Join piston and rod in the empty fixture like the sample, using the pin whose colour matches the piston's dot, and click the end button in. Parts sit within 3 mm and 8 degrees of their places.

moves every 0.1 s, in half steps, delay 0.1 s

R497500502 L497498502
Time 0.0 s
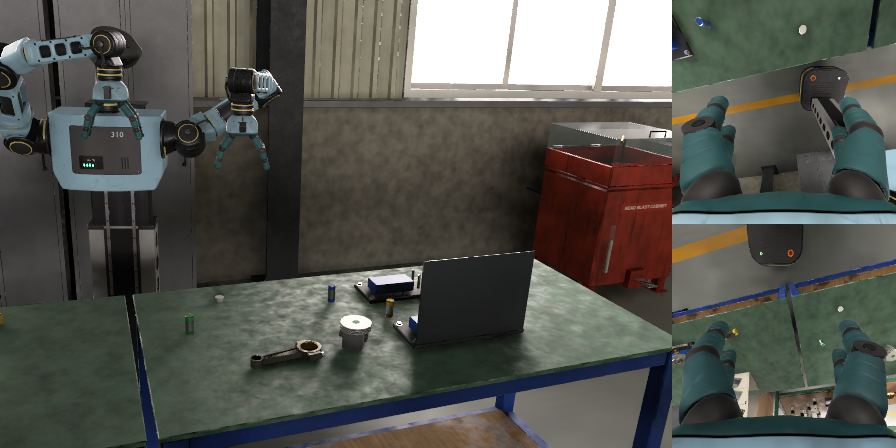C517 R361573658500600500599500514112t519434631i519566631m481566631r481434631e288536672 L441593679500600500401500486112t519566631i519434631m481434631r481566631e447551754

B499502499
B498506496
B496513491
B493520487
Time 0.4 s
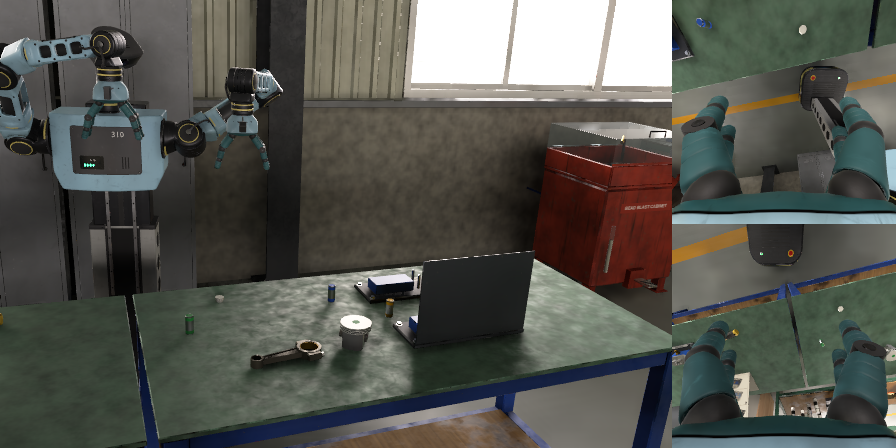C517 R362573659500600501599500513112t519434631i519566631m481566631r481434631e290536673 L442593678500600500401500487112t519566631i519434631m481434631r481566631e450551754

B491527483
B489532479
B487538475
B486543472
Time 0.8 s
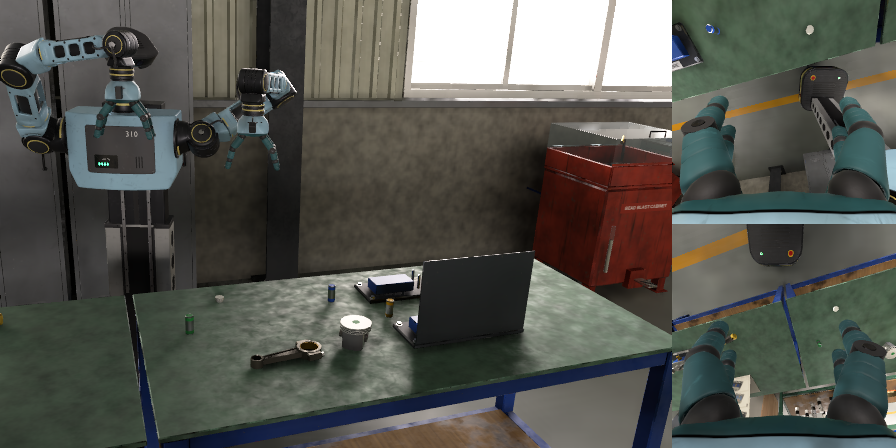C517 R370573664500600500600500507112t519434631i519566631m481566631r481434631e298536682 L451593678500600500400500493112t519566631i519434631m481434631r481566631e463551753

B485548469
B483552466
L501500502 B482556464
R501498504 B481559462
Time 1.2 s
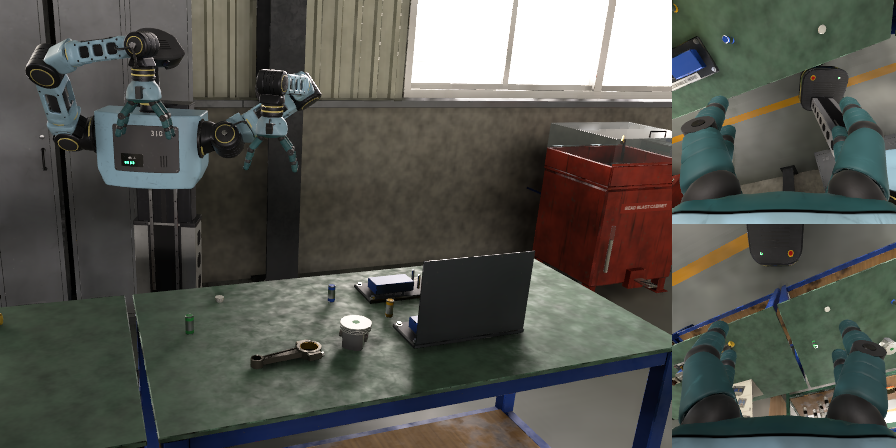C517 R383573670500600501600500497112t519434631i519566631m481566631r481434631e314536696 L465593676500600500400500503112t519566631i519434631m481434631r481566631e484551750

B481561461
B480562460
B480563459
B480563459
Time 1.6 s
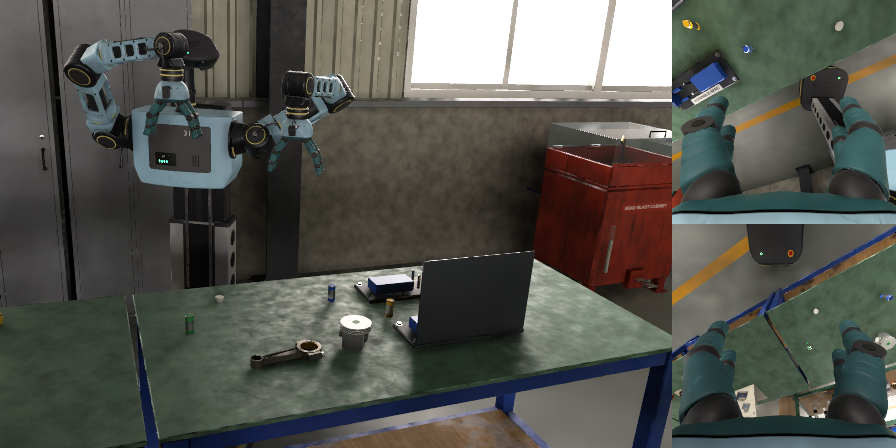C517 R400573676500600500599500485112t519434631i519566631m481566631r481434631e334536710 L482593673500600500401500515112t519566631i519434631m481434631r481566631e509551743

B480562460
B481561461
B482559462
B482556464
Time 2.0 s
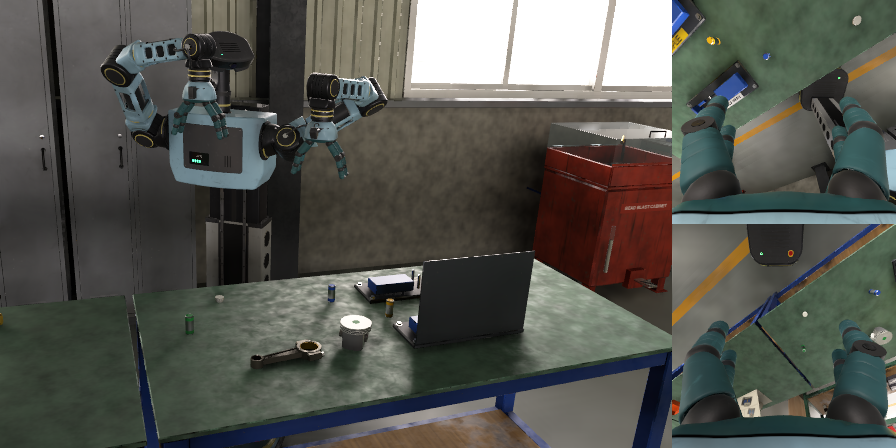C517 R417573680500600500596500474112t519434631i519566631m481566631r481434631e355536721 L498593667500600500403500526112t519566631i519434631m481434631r481566631e533551733

B483552466
B484548469
B486543472
B488537475
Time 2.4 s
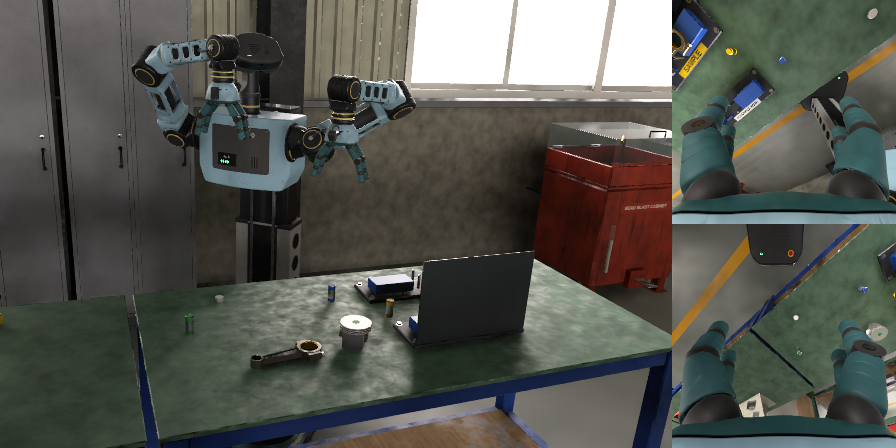C517 R431573682500600500594500465112t519434631i519566631m481566631r481434631e372536729 L511593661500600500406500535112t519566631i519434631m481434631r481566631e551551724

B490532479
B491526483
B493520487
B495513491
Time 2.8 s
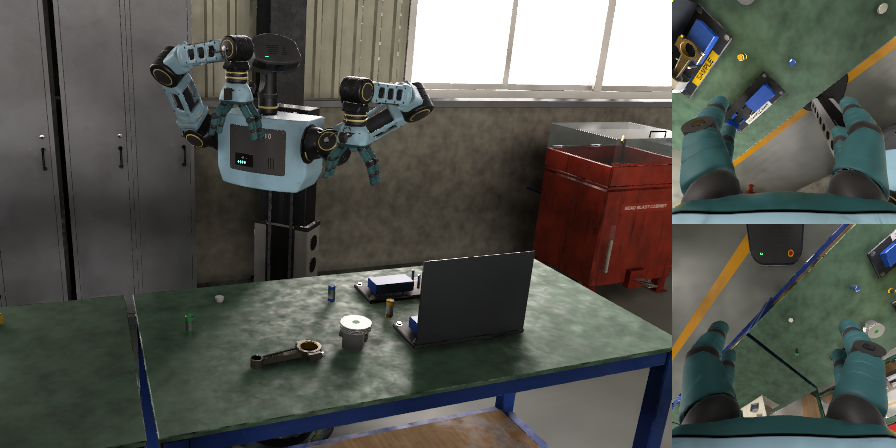C517 R438573682500600500592500460112t519434631i519566631m481566631r481434631e383536732 L517593657500600500408500540112t519566631i519434631m481434631r481566631e561551718

hold
hold
hold
hold
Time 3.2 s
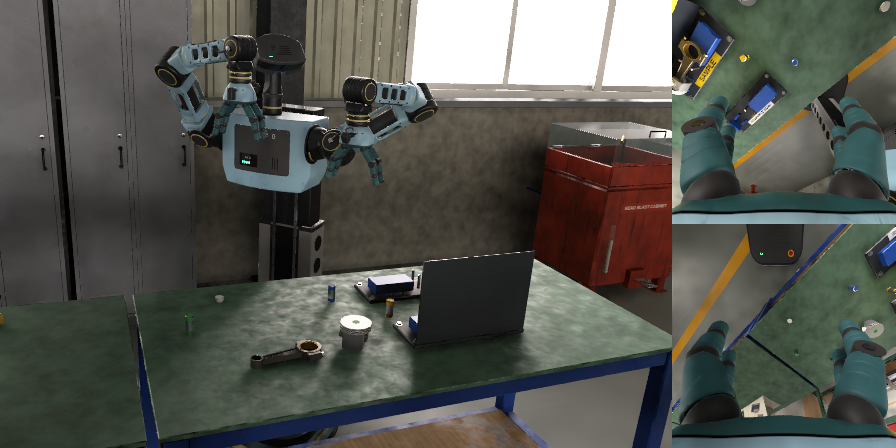C517 R439573682500600500591500459112t519434631i519566631m481566631r481434631e384536733 L517593657500600500409500541112t519566631i519434631m481434631r481566631e562550717

hold
hold
hold
hold
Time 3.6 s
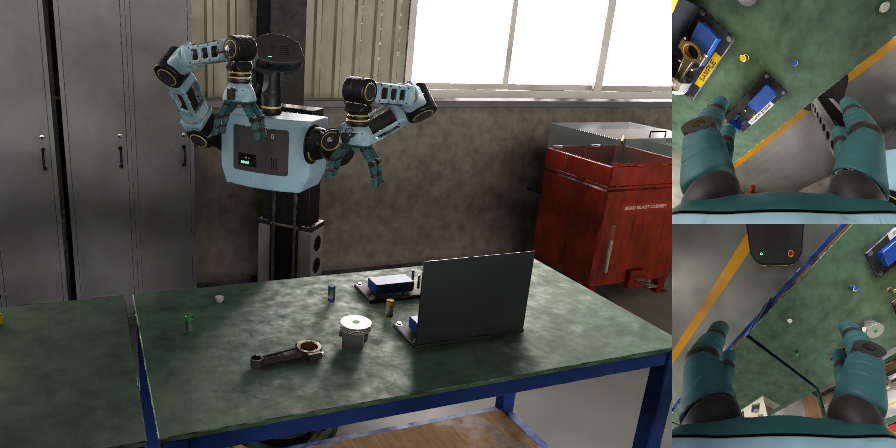C517 R439573682500600500591500459112t519434631i519566631m481566631r481434631e384536732 L518593657500600500409500541112t519566631i519434631m481434631r481566631e562551717

hold
hold
L504500497500494504500
L512504486499484511500e512520495
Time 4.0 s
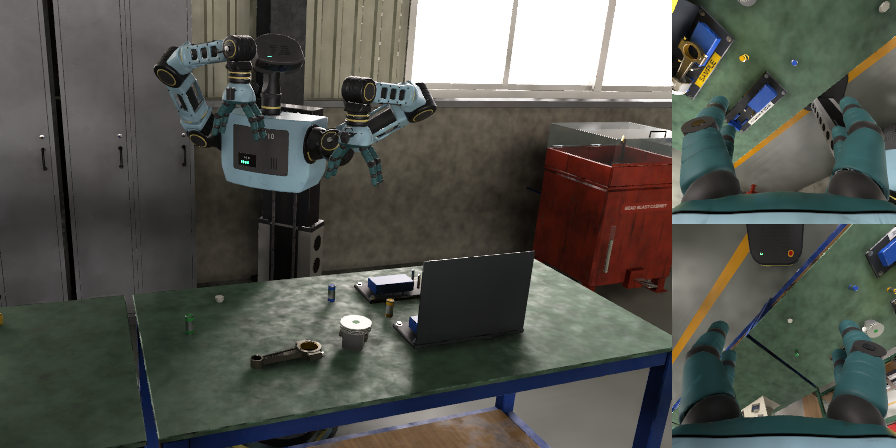C517 R439573682500600500591500459112t519434631i519566631m481566631r481434631e384536732 L518593656500600500408500540112t519566631i519434631m481434631r481566631e562551717

L523512469500470521500e521538491
L535524451502452530500e529556484
L544542433506438540500e534576475
L549564420515424544500e533594463
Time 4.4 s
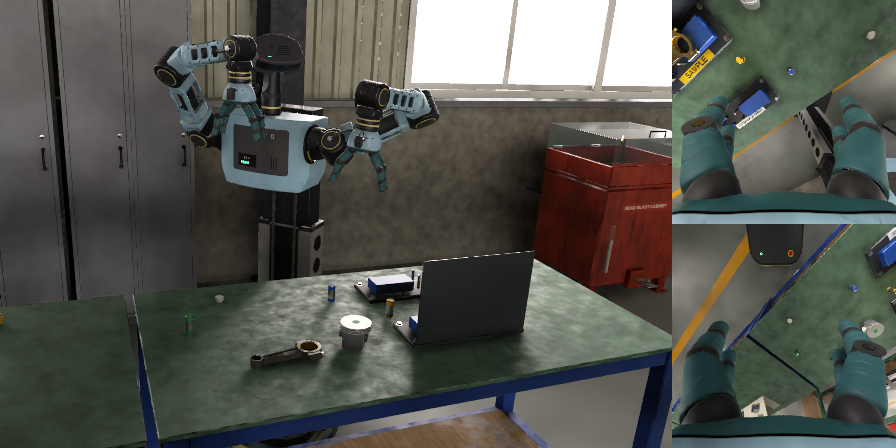C517 R439573682500600500591500459112t519434631i519566631m481566631r481434631e384536732 L522596649484599500403485519112t519566631i519434631m481434631r481566631e566559715

L547590407523416546500e527608449
L536618397531410544500e515614433
L518644394540410535500e500616419
L495662393548412525500e483606405
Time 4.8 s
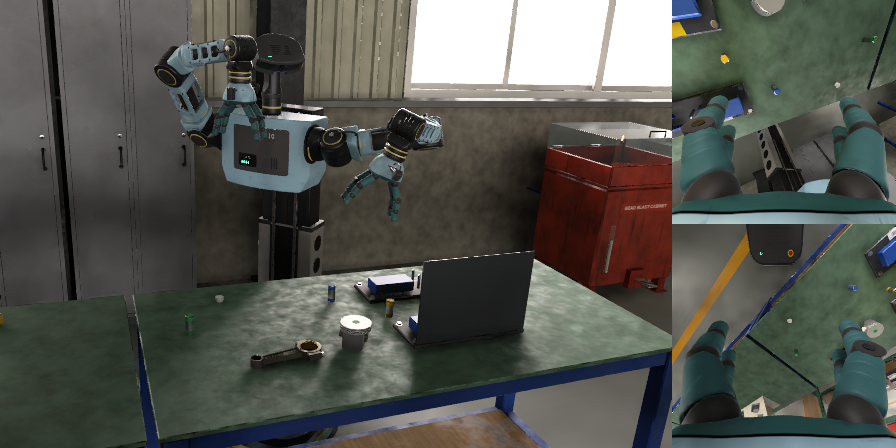C517 R439573682500600500591500459112t519434631i519566631m481566631r481434631e384536733 L529613633459591501413461469112t519566631i519434631m481434631r481566631e570576706

L473670397553416512500
Re505502496 L458666403552422496500e444574389
L452652411546430481500e432552389
L457624414536436467500e421528393
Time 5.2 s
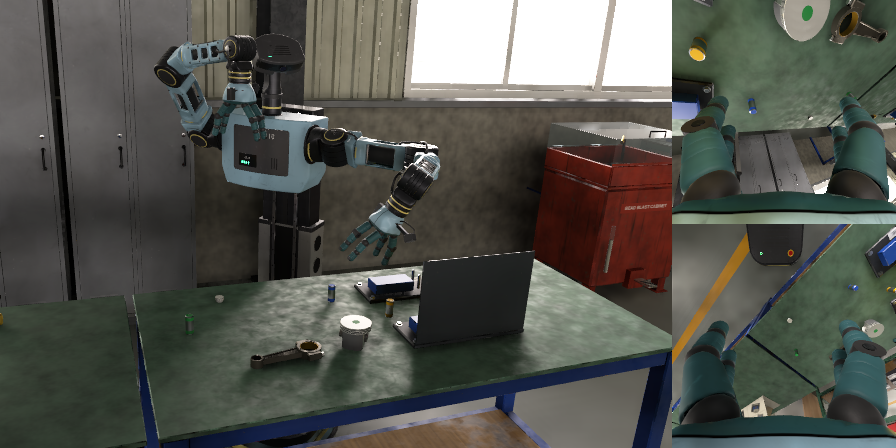C517 R439573682500600500591500459112t519434631i519566631m481566631r481434631e384536733 L524640617453588509438475425112t519566631i519434631m481434631r481566631e562590688

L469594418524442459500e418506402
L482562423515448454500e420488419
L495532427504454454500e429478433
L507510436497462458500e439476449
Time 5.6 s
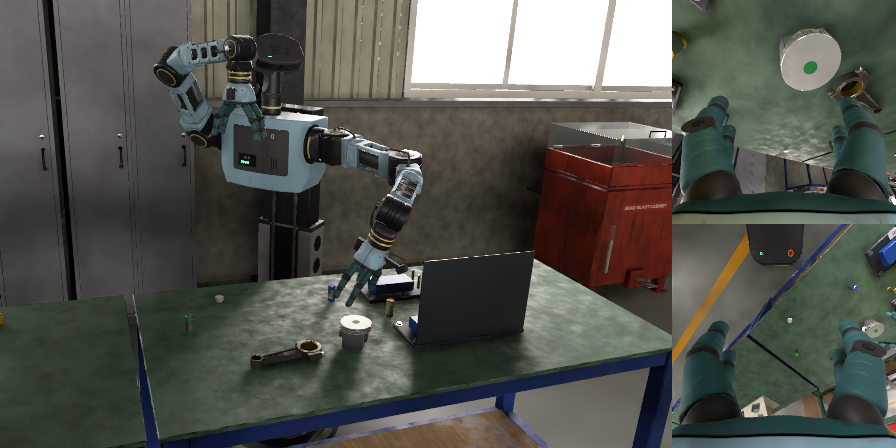C517 R439573682500600500591500459112t519434631i519566631m481566631r481434631e384536733 L520653604471595510460497408112t519566631i519434631m481434631r481566631e549590674

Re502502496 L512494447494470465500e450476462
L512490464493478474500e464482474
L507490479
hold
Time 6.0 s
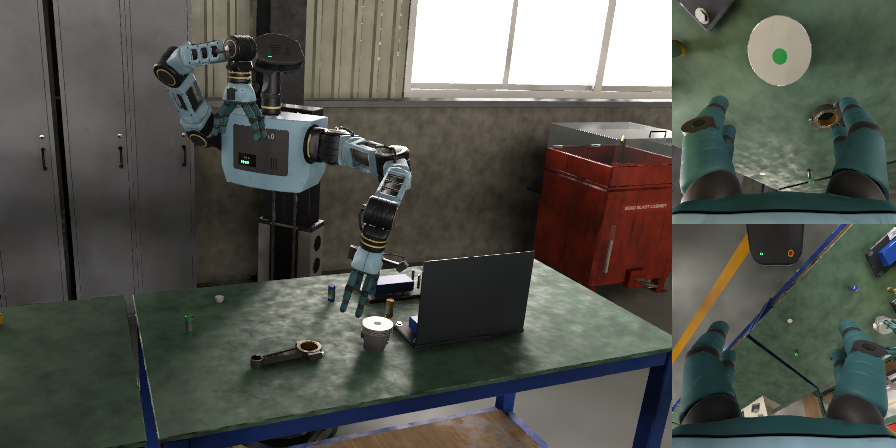C517 R439573682500600500591500459112t519434631i519566631m481566631r481434631e384536732 L522653597485599505473500404112t519566631i519434631m481434631r481566631e543587669

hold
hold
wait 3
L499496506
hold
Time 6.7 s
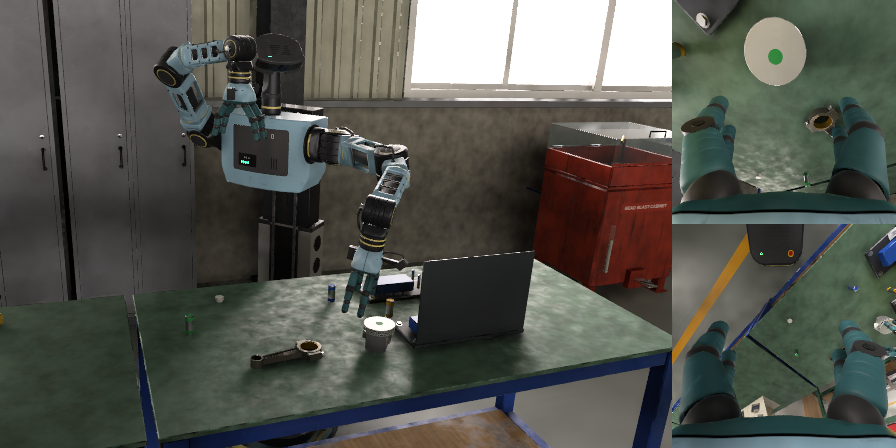C517 R439573682500600500591500459112t519434631i519566631m481566631r481434631e384536732 L522653596486599504474500403112t519566631i519434631m481434631r481566631e543587669

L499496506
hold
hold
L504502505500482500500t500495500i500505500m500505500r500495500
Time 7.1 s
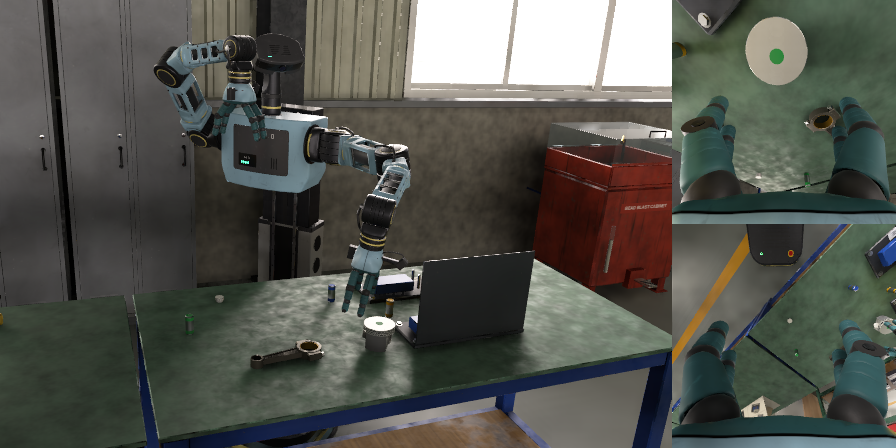C517 R439573682500600500591500459112t519434631i519566631m481566631r481434631e384536732 L522652596486599504474500403112t519566631i519434631m481434631r481566631e543586670

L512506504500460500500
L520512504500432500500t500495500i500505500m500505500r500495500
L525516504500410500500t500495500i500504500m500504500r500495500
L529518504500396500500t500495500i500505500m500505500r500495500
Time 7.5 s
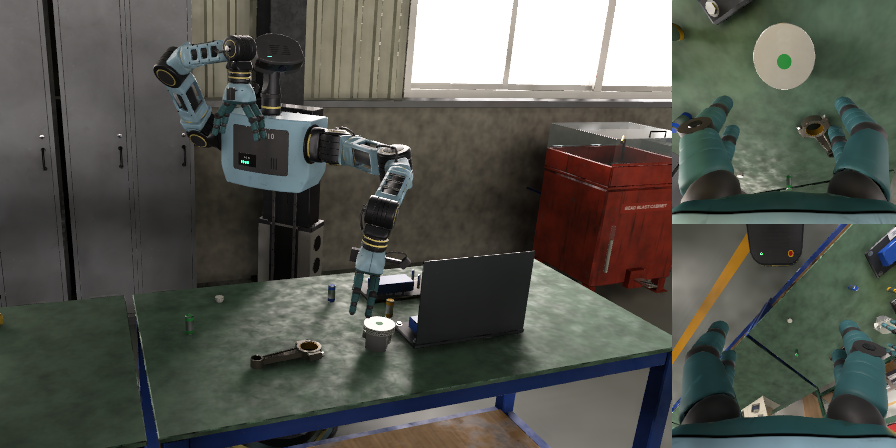C517 R439573682500600500591500459112t519434631i519566631m481566631r481434631e384536732 L525654596486599499505500400104t519560631i519440631m481440631r481560631e546587672

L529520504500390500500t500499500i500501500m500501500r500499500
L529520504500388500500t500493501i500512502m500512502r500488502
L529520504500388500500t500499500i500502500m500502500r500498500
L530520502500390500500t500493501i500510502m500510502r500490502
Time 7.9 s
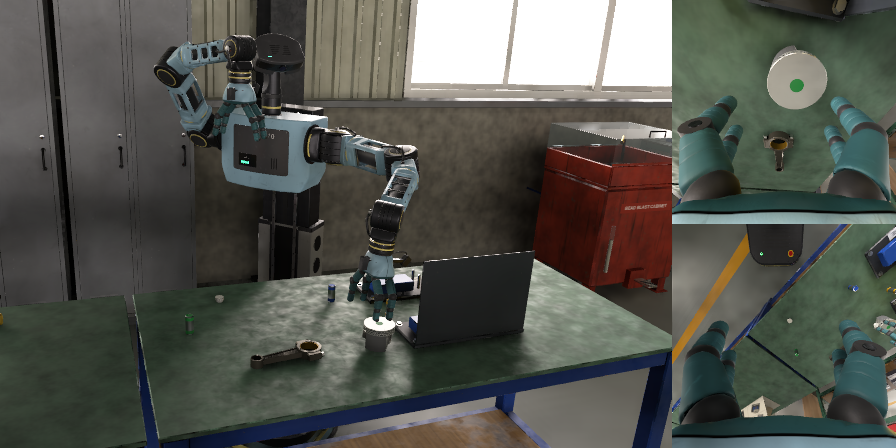C517 R439573682500600500591500459112t519434631i519566631m481566631r481434631e384536732 L530658596489599492562500421091t519554632i519447632m481447632r481553632e551588675

Re504502497 L528518503500394500500t500502499i500497499m500497499r500503499e508498506
L523516503500412500500
L517510502500432500500
L512506504500456500500r500503499
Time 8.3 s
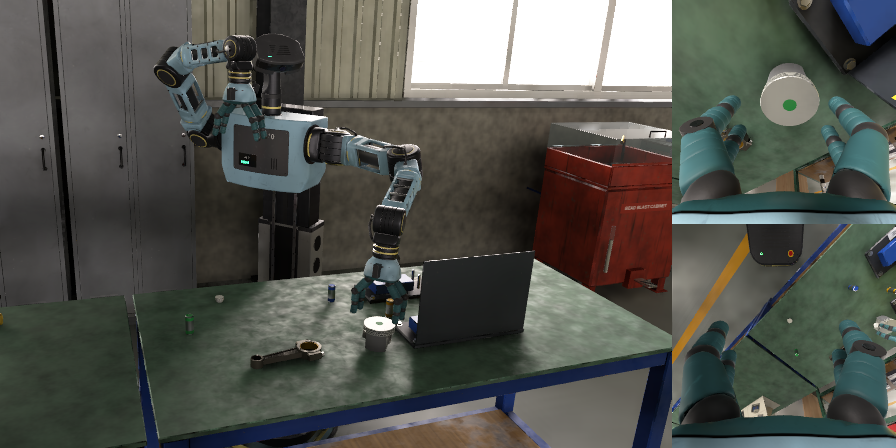C517 R439573682500600500591500459112t519434631i519566631m481566631r481434631e384536732 L534661596495599487593500462094t519555631i519445632m481445632r481555632e552588676

L505502503500472500500
L503500504
hold
hold
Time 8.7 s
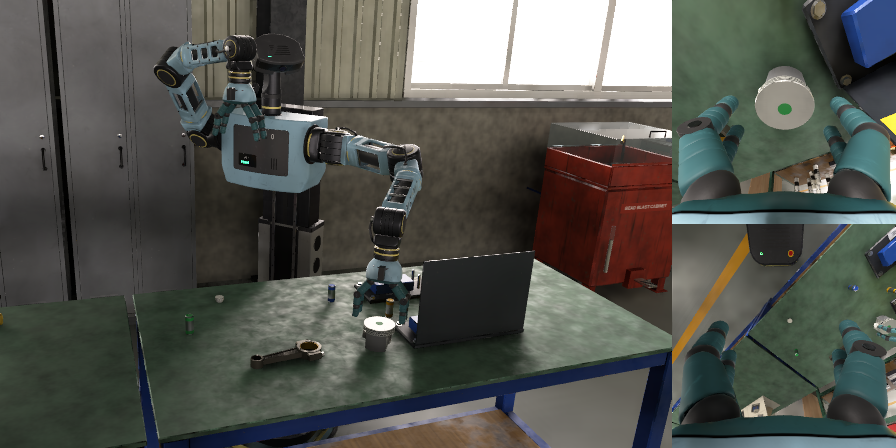C517 R439573682500600500591500459112t519434631i519566631m481566631r481434631e384536732 L535662596496599487597500474096t519556631i519444631m481444631r481556631e552588677

hold
L499508502498488499500
L498518499498476499500
L498530499498472499500
L498532499500476500500
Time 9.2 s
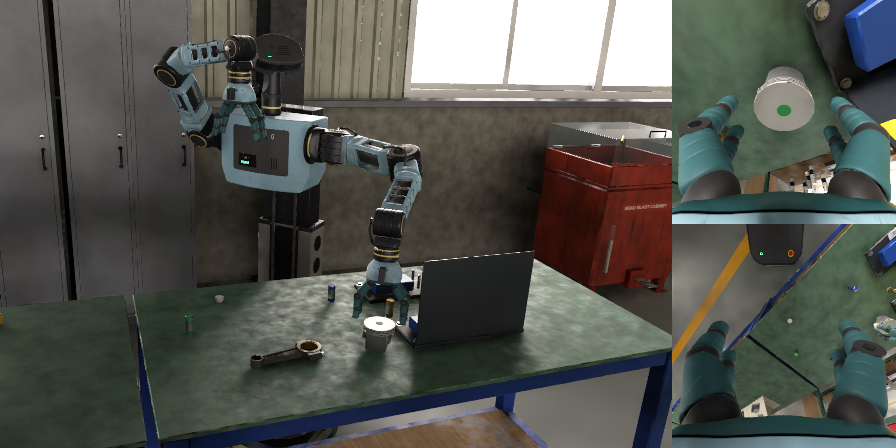C517 R439573682500600500591500459112t519434631i519566631m481566631r481434631e384536732 L535663596497599486598500481096t519556631i519444631m481444631r481556631e552588676

L497528501
L499520502500492500500
hold
hold
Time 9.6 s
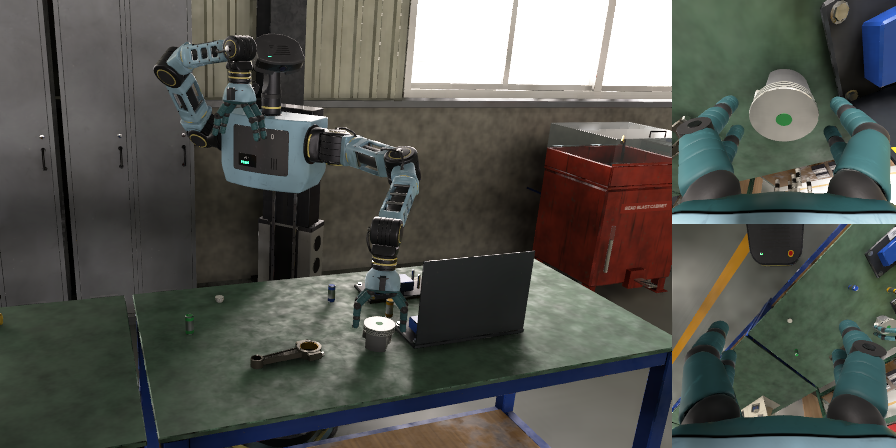C517 R439573682500600500591500459112t519434631i519566631m481566631r481434631e384536732 L535668595499599486599500490096t519556631i519444631m481444631r481556631e550589675

hold
L498498504
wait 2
Lt500488500i500511500m500511500r500489500
hold
Lt500488500i500511500m500511500r500489500
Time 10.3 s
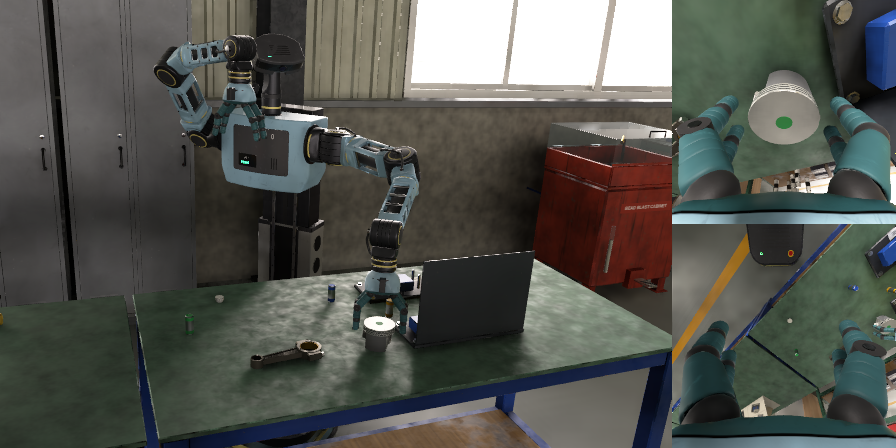C517 R439573682500600500591500459112t519434631i519566631m481566631r481434631e384536732 L535669596499599486600500490086t519551631i519448632m481448632r481552631e550589675

Lt500488500i500510500m500510500r500489500
Lt500489500i500511500m500511500r500489500
Lt500495500i500510500m500510500r500490500
Lt500497500i500506500m500505500r500495500
